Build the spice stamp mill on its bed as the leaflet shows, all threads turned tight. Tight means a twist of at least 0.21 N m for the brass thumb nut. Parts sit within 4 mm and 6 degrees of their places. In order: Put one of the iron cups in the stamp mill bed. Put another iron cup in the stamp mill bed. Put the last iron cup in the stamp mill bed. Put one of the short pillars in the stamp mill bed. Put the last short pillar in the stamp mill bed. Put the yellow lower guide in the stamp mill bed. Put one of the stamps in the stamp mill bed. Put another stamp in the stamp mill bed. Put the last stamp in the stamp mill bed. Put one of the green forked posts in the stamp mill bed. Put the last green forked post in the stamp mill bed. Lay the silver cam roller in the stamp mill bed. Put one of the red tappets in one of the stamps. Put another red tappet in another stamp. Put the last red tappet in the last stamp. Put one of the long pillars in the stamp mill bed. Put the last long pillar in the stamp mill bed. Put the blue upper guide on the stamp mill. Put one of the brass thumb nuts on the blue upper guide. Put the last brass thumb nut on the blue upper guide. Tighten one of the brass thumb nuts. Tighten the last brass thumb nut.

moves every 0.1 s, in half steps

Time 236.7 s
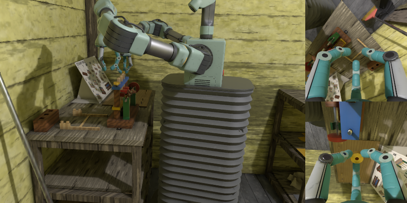C517 R459565618499600500409499542023t500482646i517510646m482511646e508501669 L451547526500600499476499403027t500523645i518490644m482489644e473510463

R521470423500420498500 L535548630500396500500t500503502i505497502m496498502e429564612
R514504451500454498500 L533562618502400500500t500502501
R508522478 L525570585502418502500
L517566550502440502500
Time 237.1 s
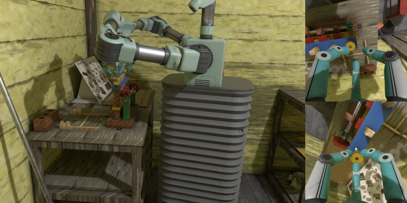C517 R461563608501600501400500507023t500482646i517510646m482511646e505499662 L457557546500600499534499406035t500525646i522487646m478487646e462522481

L507546519502464500500
L505524505
hold
hold
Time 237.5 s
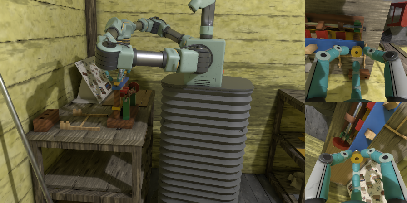C517 R462564607501600500400501507023t500482646i517510646m482511646e504499663 L457563549500600500549500413036t500526647i523487646m478487646e460528483

L502498500
Ri484493492m515490491
hold
hold
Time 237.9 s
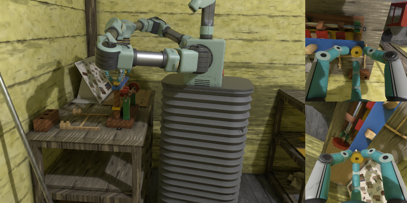C517 R461564607501600500400501507023t500482646i517511646m482510646e504499663 L457563549500600500549500413036t500526647i523487646m478487646e460528483

L502498498
hold
hold
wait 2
R504498499498500502500
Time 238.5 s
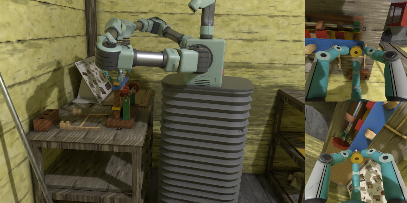C517 R462564607501600500400501507023t500482646i517511646m482510646e504499663 L457564549501600500549500413036t500526647i523487646m478487646e461528483

R506500499
R506504499i485491493m517491492
R506508499
R504510499
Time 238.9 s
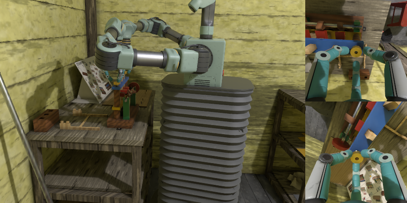C517 R462565607500600500400500507023t500482646i517510646m482511646e505500663 L457564549501600500549500413036t500526647i523487646m478487646e461528483

R504512501t500509496i487493494m514492493
R502512502
R502512500
R502508500
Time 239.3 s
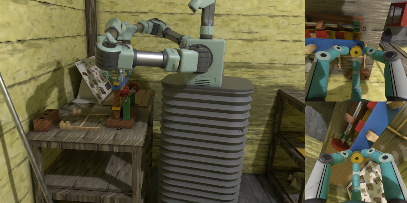C517 R462567607500600500400500507023t500482646i517510646m482511646e504502664 L457564549501600500549500413036t500526647i523487646m478487646e461528483

hold
hold
Rt500512495i484492492m516491491 L502512500498500502500
Rt500508497i489495495m512493494 L502526498t500496500i497502500m503502500
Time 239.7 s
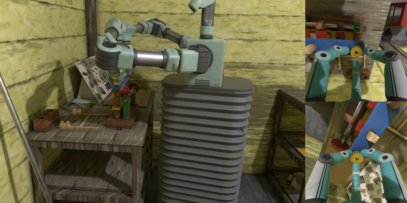C517 R462568607500600500400500507023t500482646i517510646m482511646e504502664 L457564549500600500549500413036t500526647i523487646m478487646e461529483

L502528498t500495500i496502500
Ri488494495m513493494 Lt500495500i496502500m504502500
Rt500510496i486494494m514492493 L502502500t500495500i496502500m504502500
Rt500511495i485493492m516491491 Lt500495500i501500500
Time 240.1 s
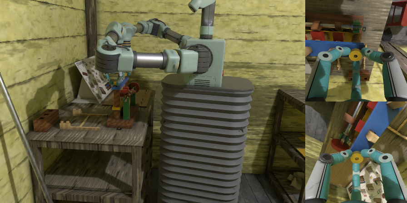C517 R462568607500600500400500507023t500482646i517511646m482511646e504502664 L457568548500600500549500413026t500520647i519489647m482489647e461531482

Ri484492492m517491491 Lt500499500i499501500m500500501
Rt500507497i489495495m512493494 Lt500495497i492505496m507504496
Rt500508497i488494495 Lt500490495i486509493m513508493
Rt500509496i487493494m514492493 Li486509493m513508493
Rt500511495i485492492m516491491 Lt500490496
Ri484492492m517490491 Lt500490495i486508493
Lt500489495m514506493
L504496501i486509493
Li485509493m514507493
hold
Lt500488494i485510492m515507492
hold
Li484510491m517507491
Lt500486493i482511490m518509490
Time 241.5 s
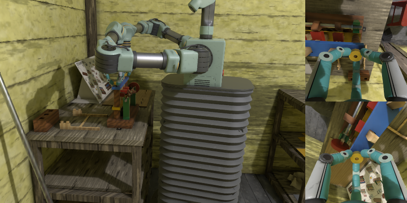C517 R462568607500600500400500507023t500482646i517510646m482510646e504502664 L457568548500600500549500413023t500518646i518489646m483491646e460531482

R502500500500526502500t499513494i482491491m519490490 L504496501500526500500
R502500500500570500500i482491490 L502496502500572500500m518508490
R502500498500614500500m519489489 L502496502500614500500i483512490m519508490
R500500498500636500500 L502496502498638500500
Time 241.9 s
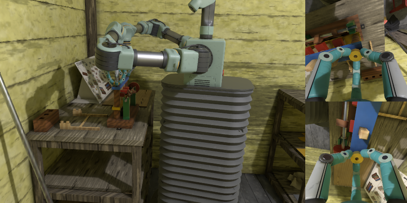C517 R462568607500600500412500548022t500483646i517510646m482511646e504503664 L457568548500600500507500400023t500518646i517489646m483491646e461529482

R500500498500642500500e487524498 L504496501498644500500
R500500500500642500500 L504496501498644500500
R500500500500644500500 L504496499500644498500
R500500500500644500500 L504496499500644498500
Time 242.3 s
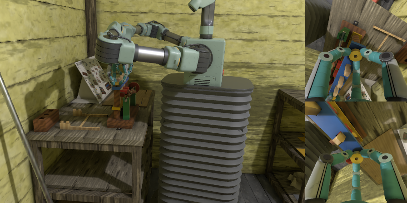C517 R461568607500600500479500598022t500483646i517510646m482511645e502506664 L457568549500600500428499430023t500518646i517489646m483491646e462522480

R500500500500644500500 L504496499500644498500
R500500502500642500500 L504496499500644500500
R500500502502642500500 L504496497500644500500
R502500502500642500500t499513494i481493490 L504496497500642500500
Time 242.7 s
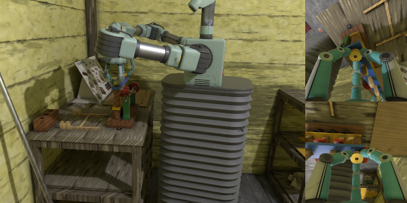C517 R461568607501600500560499580022t500483646i517510646m482511645e501509664 L457568549500600500400500510023t500518646i517489646m483491646e463517479

R502500502500642500500e492532503 L504496497498642500500m519507490
R502500502500642500500 L504496497498642500500
R502500502500644500500 L504496497498644500500
R502500502502644500500 L502496498500644500500
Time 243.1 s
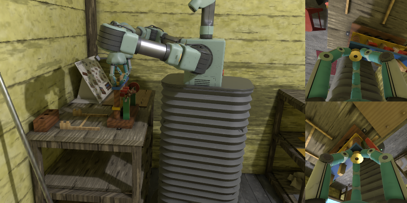C517 R461568608500600500600500507022t500483646i517510646m482511645e501513665 L457568549500600499442500582023t500518646i517489646m483491646e464512479

R504500501500644500500 L501496496500644500500
R504500501500642500500 L501496496500644500500
R504500501500642500500 L502496498500644500500
R504500501500642498500e492540499 L500496498500644500500
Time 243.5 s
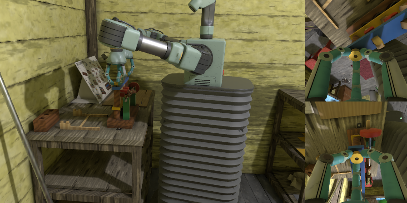C517 R461568608500600500570500429022t500483646i517510646m482511645e500518666 L458568549500600500525500597023t500518646i518489646m483491646e466509479

R506500499500642500500 L500496498500644500500
R506500499500642500500 L500496498498644500500
R506498499500642500500 L500496500498644500500
R504500499500644500500 L500496500498644500500
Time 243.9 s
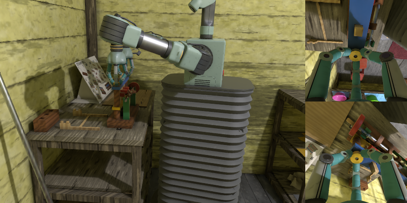C517 R462568608500600500493500400022t500483646i517510646m482511645e499524666 L458568549500600499590501544023t500518646i518490646m483491646e467505479

R504500497500644500500 L500496500500644500500
R504500497500642500500 L500496500500644500500
R504500497498616500500t500507497i490497496m509494496 L500496500500618500500t500493497i491506496m510504496
R502498500498570500500t500501500i500500501m501500500 L500494502500572500500t500501500i499500500m500501500
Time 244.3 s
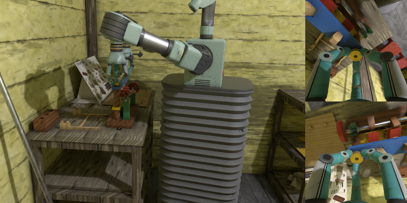C517 R462568608500600499424499435023t500482646i517510646m482511646e498530665 L457568548499600500594501467024t500519646i518489646m483491646e468503479

R502498500500530500500t500498500i501501500m499501500 L502494502t500501500i501499500m499499500
R502498500t500497500i502501500m498501500 Lt500502500i502499500m498498500
Rt500497499i502502499m497501499 Lt500502499i503499499m498498499
Rt500498500m498501500
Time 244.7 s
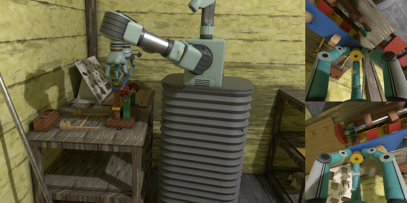C517 R462568608500600500420500440029t500479646i519511646m479512645e497530664 L457568549500600500592500461030t500522646i520488646m480489646e468502479

Rt500497500 Lt500501500i501500500m500499500
Ri501501501m500500501 Lt500502501m500499501
R502490500500474502500t500497501i501500501 L502492500500476500500i500500501m499499501
R500482498502430500500t500498500 L502484500500432500500t500502500
R498478498502388500500t500499500i501500500e502462498 L502480500500392500500t500501500
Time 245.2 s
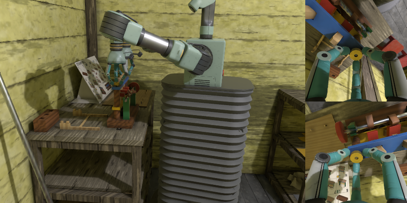C517 R462567608499600500429500429033t500475647i521512647m479513646e498528664 L457567549500600500597500474033t500524647i521488647m479488646e468502479

R500484498502368500500 L504484499500372500500
R502492500500362500500 L502492500500366500500
R502496502500362500500 L502498500500364500500i501500500
R502498502500362500500 L502498502500364502500
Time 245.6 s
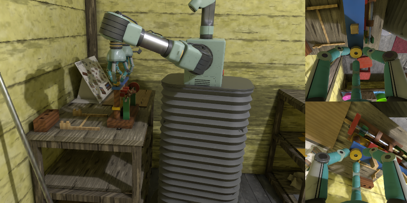C517 R461565607500600500502500400034t500475646i522512647m479513646e499522665 L457565548500600500587500550033t500525646i521488647m479488646e467503479

R502496500500362500500 L502498502500366502500
R504496499500362500500 L504498501500366502500
R504496499502362500500 L502498500500366500500
R502498502502362500500 L502498500500364500500
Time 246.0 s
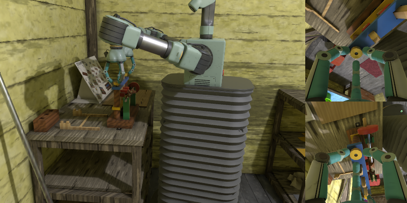C517 R461565607500600500576500435034t500475646i522513647m479513646e500516665 L457565549500600500524501597034t500525646i522488647m479488646e466506479

R502498502500362500500e504480497 L502498500500364500500
R502498502500362500500 L502498502500364502500
R502498502500362500500 L504496501500366502500
R502498500500360500500 L504496501500366502500
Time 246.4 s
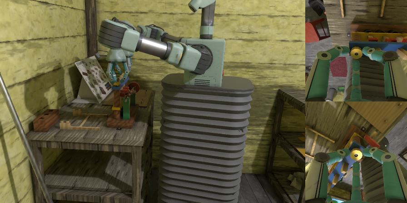C517 R461565608500600500599500512034t500475646i522513647m479513646e501512665 L457565549500600500445500584034t500525646i522488647m479488646e465509479

R504498499500360500500 L504498499500366500500
R502496500500362500500 L502498500500364500500e490532502
R504498501502362500500 L502498500500364500500
R502496502502362500500 L502498500500364502500
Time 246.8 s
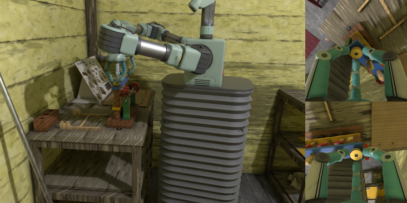C517 R461565607500600500558500582034t500475646i522513647m479513646e502507665 L457565548500600500402500518034t500525646i522488647m479488646e464514479

R502498500500360500500 L502498502500366502500
R502498500500362500500 L504498501500366500500
R502498500500362500500 L502496502500366500500
R504498501502362500500 L502498500500366500500
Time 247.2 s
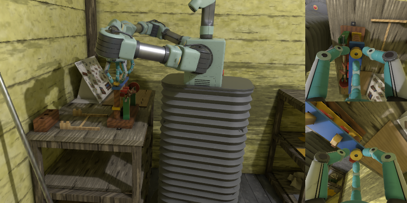C517 R461566607499600500478499598034t500475646i522512647m479513646e503504664 L457565549500600500419500441034t500525646i522488647m479488646e463518480

R502496500500360500500 L502498500500366502500
R504498499500360498500 L502498500500364502500
R502498500500362498500 L502498502500364502500
R502502502502362500500 L502502502500364500500
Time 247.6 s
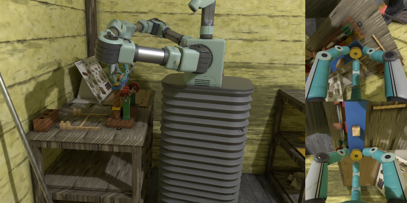C517 R461565607500600500413500549034t500475646i522512647m479513646e504501663 L457565548499600500488499401034t500525646i522488647m479488646e462523481

R502512502500362500500 L502512502500366500500
R504516499500386500500t500505500i496497500m504497500 L502516500500390500500t500495500i495502500m504502500
R502514500500430500500 L502512500500434500500
Rt500505500i495498500 L504504499t500495500i495503500m504502500
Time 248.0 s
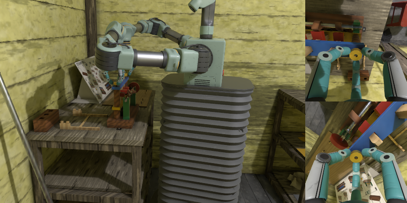C517 R461568607500600500402500482028t500479647i519511647m481511647e504501663 L457568549500600499552499415027t500521647i519489647m481489647e461529482

Rt500501500i495498500m500501500 L504500499500494500500t500500501i499501500m504503500
Rt500503499i497498499m503499499 Lt500497499i495503498m504502498
Rt500508496i490494495m511494495 Lt500491496i488507494m511507494
Rt500511495i487492493m515491493 Lt500486493i482511490m517510490
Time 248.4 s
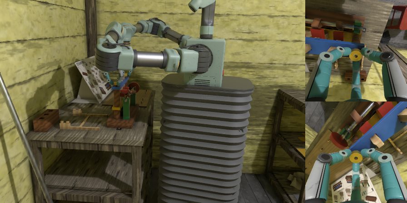C517 R461568607500600500402500479025t500480646i517510647m481510646e504501663 L457568548500600499555500416024t500520647i518490647m483490646e461530482

Ri487492493m514492493 Lt500490495i486508493m513508493
R504498499500524500500e494514501 L502498502500524502500
R504498499500568500500 L502498502500568500500m513507494
R504498499500610500500 L502498500500608500500m513506494
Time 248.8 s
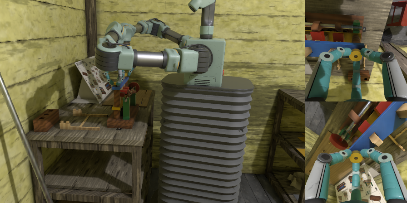C517 R461568608500600500400500493023t500480646i517509646m482510646e504502663 L457568549500600499543500410023t500519646i517490646m483491646e461529482

R502498500500632500500t500511495m514492493 L504498499500628500500
R502498500500638500500t500512495i484492491m516491492 L504498499500634500500
R502498500498640502500t500511495i486493492m514492493 L504498499500634500500
R502498500500640502500t500510496i487493493m512493494 L504498499498636498500
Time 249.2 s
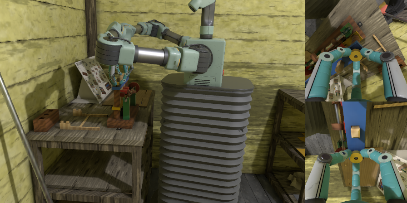C517 R461568608500600500426500567023t500480646i517509646m482510646e503505664 L457568549500600500466500406023t500519646i517489646m482491646e462523480

R502498500500640502500t500511495i486493493m514492493 L504498499500636500500t500489495i486510492m516506492
R502498500500638500500t500512495i484491492m515491492 L504498499500636500500t500488495i485511491m518507491
R502498500498638502500t500514494i482490490m517490491 L504498499500634500500t500486494i483512490m520508490
R502498500498638502500t500514493m518490490 L504498499498634500500i483512490
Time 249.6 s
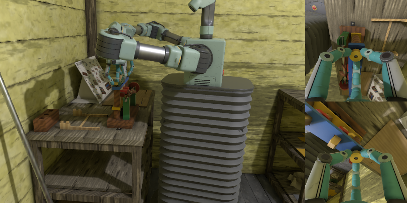C517 R461568607500600500500500600023t500481646i517509646m483510646e502507664 L457568549499600500408499460023t500519646i516490646m482491646e463518479

R502498500500640502500t500513495i483491491m516491492 L504498499498634498500
R502498500500640500500t500511495i485492492m514492493 L504498499498636498500m520507490
R502498500500640500500t500509496i487493493m512493494e492528501 L504498497500636498500
R502498502500638500500t500511495i485492492m514492493 L504498497500636500500
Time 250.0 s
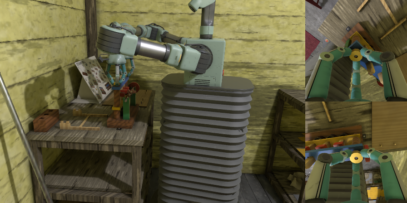C517 R461568607500600500574500567023t500481646i517509646m483510646e501510665 L457568549500600499408500539023t500519646i517490646m483491646e464513479

R502498502500638500500t500513494i483491490m516490491 L504498497500634500500
R502498500500640500500t500514493i481490489m518489490 L502498498500634500500
R504498499500640502500m518490490 L502498498498634500500
R504498499500640502500 L502498498498636500500
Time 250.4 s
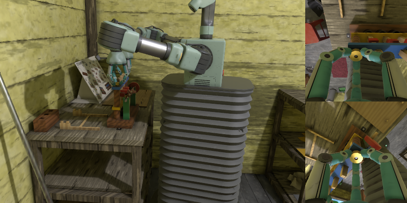C517 R461568608500600500599500490023t500481646i517509646m483509646e500515665 L457568549500600500465500594023t500519646i517490646m483491646e465510479

R504498499500638500500e492534499 L502498498498636500500
R504496499500638500500 L502498498500636500500
R502498500500638500500 L502498500500634498500
R504498499500638500500t500512494i483491491m516491492 L502498500500634500500
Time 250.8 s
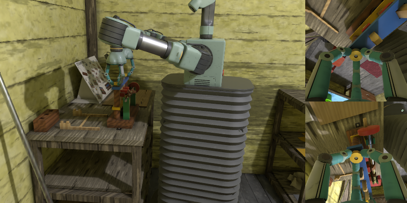C517 R461568608500600501559501420023t500481646i517509646m483509646e499520665 L457568549500600500544500590023t500519646i517490646m483491646e466506479

R504498499500640500500t500511495i485492492m514492493 L502498500500634500500
R504496499500640500500t500512495i483491491m516491492 L502498500500636500500
R504496499500640500500t500514494i482490490m518490491 L502498500498636500500
R504498499500638502500m518490490e490540492 L502498500498636500500
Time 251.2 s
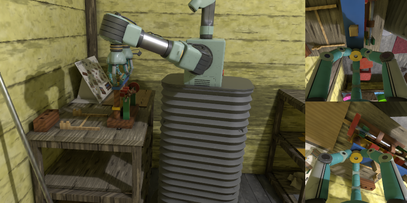C517 R461568608500600501480501402023t500481646i517509646m483509646e498525665 L457568549500600500595500530023t500519646i517490646m483491646e467504479

R504498499500638502500t500512495i484491492m515492493 L502498500500636500500
R502498500498614502500t500506497i492495496m508496496 L502496500500610500500t500493497i491506496m510503496
R502496500498570500500t500499500i499500500m500499500 L502496500500568500500t500501500i499500500m501500500
Rt500498500i501501500m499500500 Lt500502500i501499500m499499500
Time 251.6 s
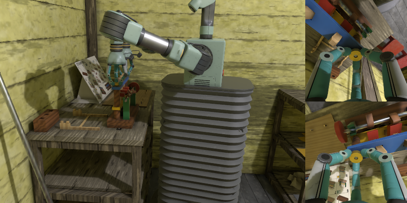C517 R461568608499600500422500438025t500480646i518509646m482510646e497531664 L457568548500600500593500464024t500520646i518490647m483490646e468502479

Rt500498500i502502500m498501500 Lt500503500i502499500m498499500
Rt500498500i502502500m498501500 Lt500503500i503499500m498498500
hold
hold
Rt500499500i501501500m499501500 Lt500501500m499499500
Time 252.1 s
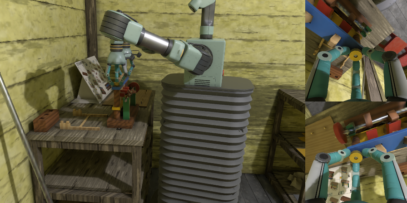C517 R461568607500600500420500440031t500477646i520511647m480511647e497531664 L457568548499600500592500461031t500524646i521488647m480489647e468502479

R502492500500474500500t500499500i501501500 L502492502500476500500m499499500
R502482500500430500500t500499500 L502482502500432500500t500501500m499499500
R502478500502390500500t500499500 L502478502500392500500
R504484501502368500500 L502484500500372500500
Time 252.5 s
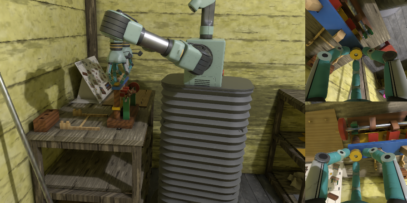C517 R461566607500600500444500417033t500476646i521512647m479512647e497527664 L457566549500600500600500492033t500525646i521488647m479488647e468501479

R504492501500362500500 L502492500500366502500
R502496502500362500500 L502498500500364502500
R502498500500362500500 L502498500500364502500
R502498500500362500500 L502498500500366500500
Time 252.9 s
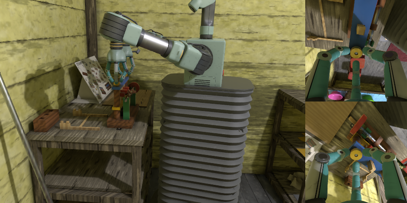C517 R461566608500600500523501403033t500475646i521512647m479512647e499520665 L457565549499600499575501567033t500525646i521488647m479488647e467503479

R504498499500362500500e504478499 L504498499500366500500
R504496499500362500500 L504498501500366500500
R502496502500362500500 L504498501500364502500
R502498502500362500500 L502498502500364502500
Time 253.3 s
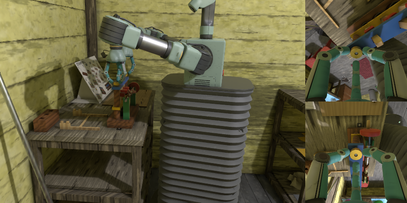C517 R461566607500600500587500452033t500475646i521512647m479512647e500516665 L457565549500600499503501600033t500525646i521488647m479488647e466506479

R502498502502362500500 L502498500500364502500
R502498500502360500500 L502498500500366502500
R502496500500360500500 L502496500500366502500
R502498500500362500500 L502498500500366502500
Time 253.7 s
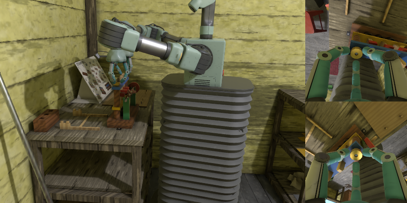C517 R461566607500600501594500533033t500475646i521512647m479512647e501511665 L457565548499600499430500571033t500525646i521488647m479488647e465509479

R502496500500362500500 L502498502500364500500
R504498501500362500500 L502498502500364500500
R504496499500360500500 L504498501500364500500
R502498502500362500500e501488496 L504498499500366502500
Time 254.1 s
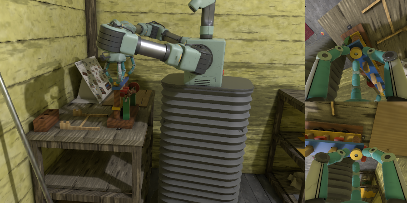C517 R461566607500600500539500592033t500475646i521512647m479512647e503507665 L457565549500600499400500497033t500525646i521488647m479488647e464513479

R502498500502362500500 L504498501500366502500
R502498500500362500500 L502498500500366502500
R504498499500360500500 L502498500500366500500e491532508
R502498502500360500500 L502496500500366500500
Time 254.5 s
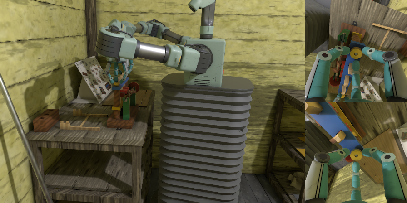C517 R461566607499600500458500591033t500475646i521512647m479512647e503504664 L457566548500600499433499426033t500525646i521488647m479488647e463518480

R502498502502362500500 L502496502500364502500
R502498502502362500500 L502496502500364502500
R504502499502362498500 L502504502500364502500
R502510500500360498500 L502514500500366500500
